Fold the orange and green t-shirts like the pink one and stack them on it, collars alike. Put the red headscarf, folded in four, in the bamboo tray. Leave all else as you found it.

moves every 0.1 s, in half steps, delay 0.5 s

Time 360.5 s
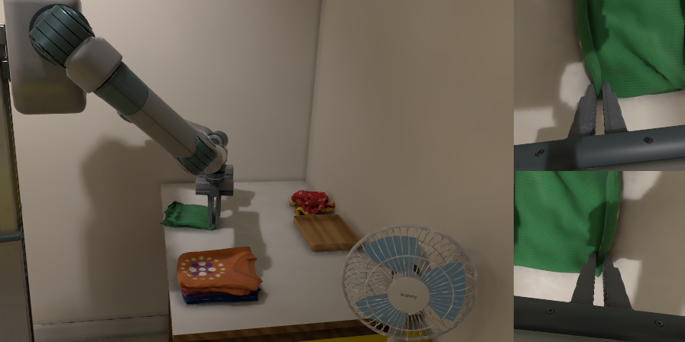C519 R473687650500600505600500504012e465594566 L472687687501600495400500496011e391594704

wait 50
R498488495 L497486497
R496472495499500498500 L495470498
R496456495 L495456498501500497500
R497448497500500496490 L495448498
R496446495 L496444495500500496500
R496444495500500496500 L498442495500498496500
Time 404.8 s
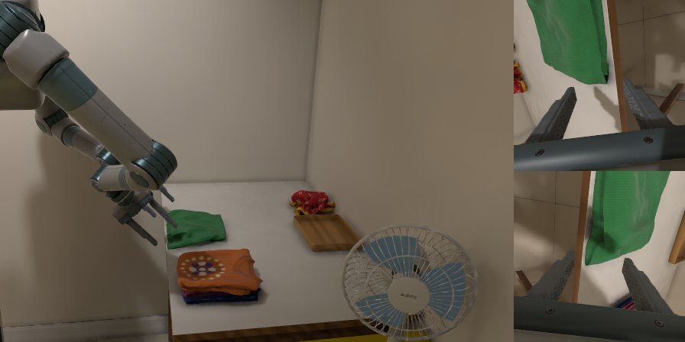C519 R439679611565574515573433515076e441595538 L427680667565574516427567485076e315610703

R499540498 L497538499
R499538498 L499534498
R499528498 L499526498
R497520499 L499520498
R497510497
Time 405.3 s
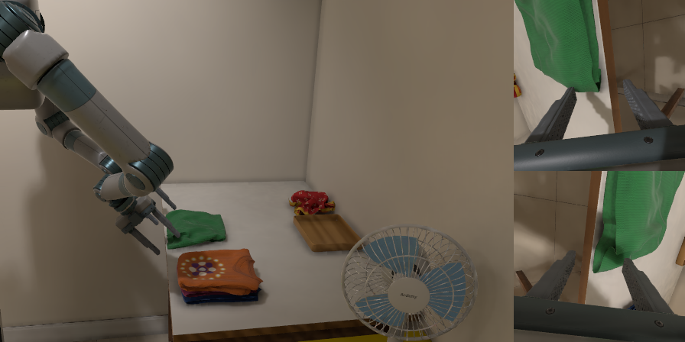C519 R440689611566574514572433515076e438598540 L428689667566574514428567485076e316612701

hold
hold
hold
L499482498
L499466498
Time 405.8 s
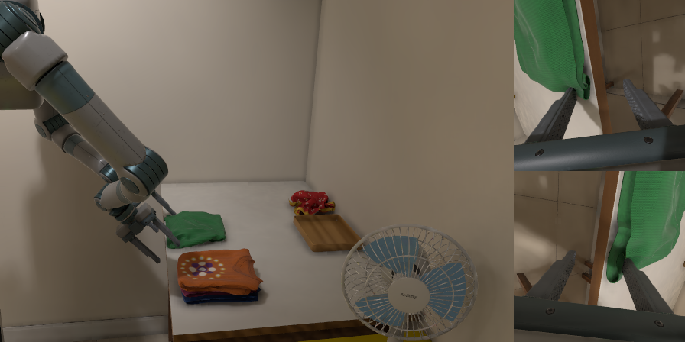C519 R440695611566574514572433515077e435601541 L428695667566574514428567485076e316613698

L498460496
L498470496
L500484491
L500494487
L501500484
L501506484
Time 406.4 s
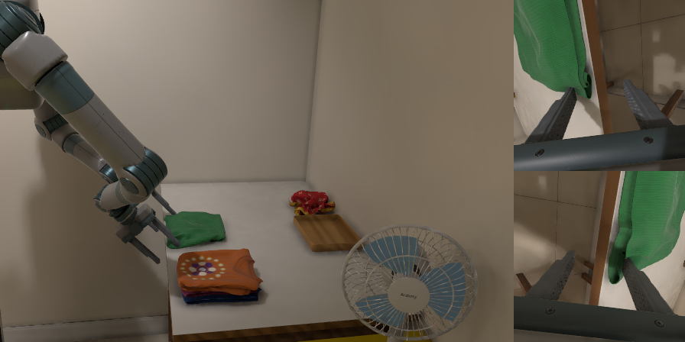C519 R440695611566574514572432515077e435601540 L428692667566574514428567485076e316612700

L501516488
L499524494
L498528496
L499528498
L499518498
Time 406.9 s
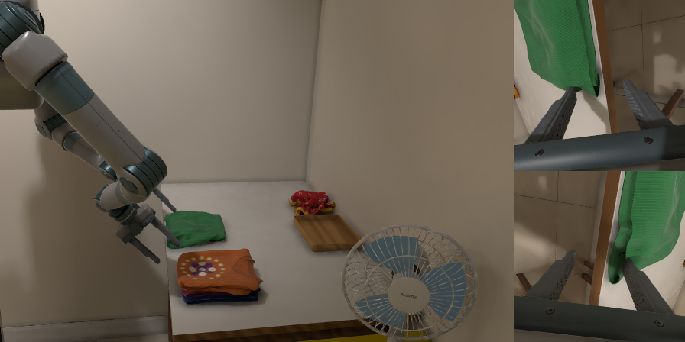C519 R440695611566574514572432515077e435601540 L429689665566574514427567485076e317613699

hold
hold
R497500497 L497500499
R492500497 L495500498
R489500496 L490500498
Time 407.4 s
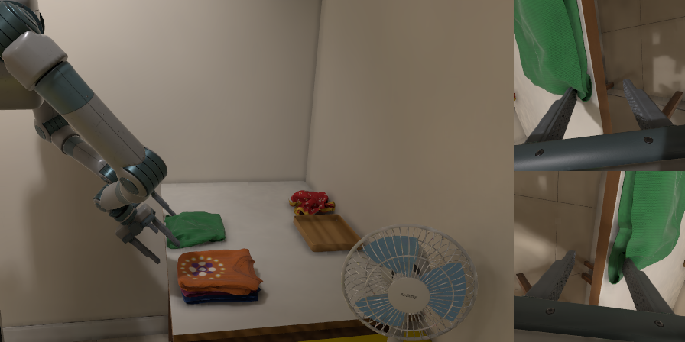C519 R440695611566574514572432515077e435601540 L429695664566574514428567485076e317615696

R485500496 L486500498
R482500495 L483500497
R480500494e498502505 L480500496
R477500493 L480500494
R475500494 L478500495
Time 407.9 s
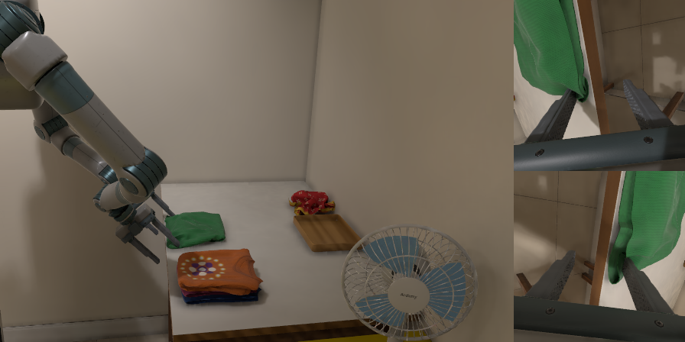C519 R439695611566574514572432515077e434601540 L428695663566574514428568485076e316615696

R475500494 L476500496
R473500495 L473500495
R475502494 L473500493
R480502494 L480500494
hold
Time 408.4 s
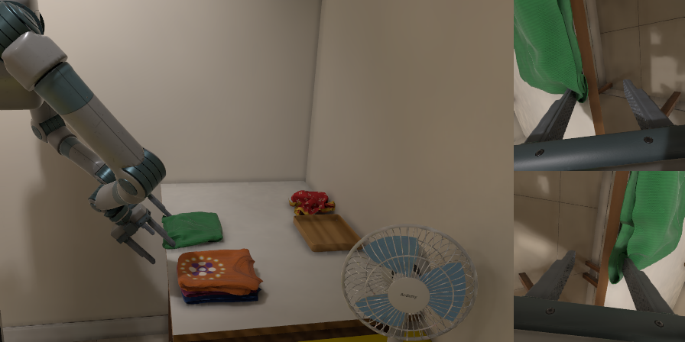C519 R435695610566574514572432515077e433602541 L425695663566574514428567485076e313614696

R495500498
hold
hold
L497500499
hold
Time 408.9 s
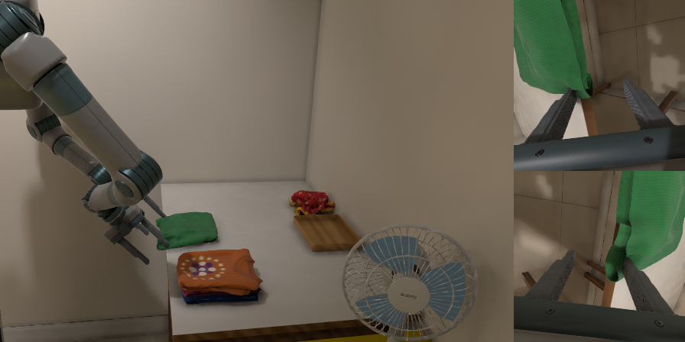C519 R431695609566574514572432515077e431604540 L420695662566574514428567485076e310614696

R502498499 L502498499
R504494500499500503495 L504494500500500500495
R507492501 L509492500
R509490500498500501488 L509490500500500500488
R509492500500500500500 L509490500
R506492499500500500491 L507492501501500502491
R509490500 L509490500
R506492499501500502490 L509492500501500502491
